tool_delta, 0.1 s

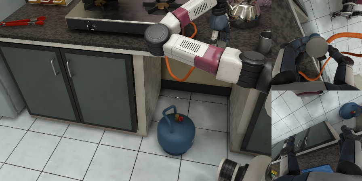R 635 595 789, 0 100 0, -81 0 58, 126, tips 0 -75 145, 23 74 147, 0 74 147, -23 74 147. L 340 636 1004, 13 99 -9, -59 0 -81, 57, tips 0 38 145, 23 -28 146, 0 -37 146, -23 -29 147. Camera 1527, -4 66 75, 100 6 0

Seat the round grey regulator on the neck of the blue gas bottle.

R500500500500500500500 L498525506487498514485t500470491i500518495m500517497r500517496
